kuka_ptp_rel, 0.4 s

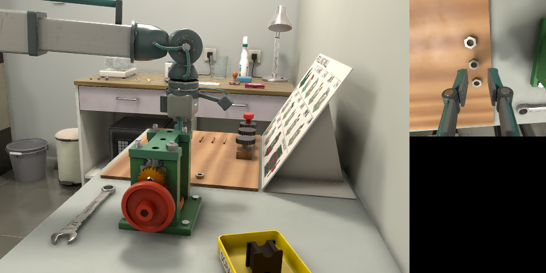R joints -16 86 151 151 0 -86 21, 781 211 65, 0 0 -100, -8 -100 0, 27. Torso joints 653. Base. Camera 931 -569 336, -13 95 -28, 99 14 3

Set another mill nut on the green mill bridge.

PTP_REL {A1 -0.22, A2 -0.51, A3 0.9, A4 0.9, A5 -0.01, A6 0.44, A7 -1.17}
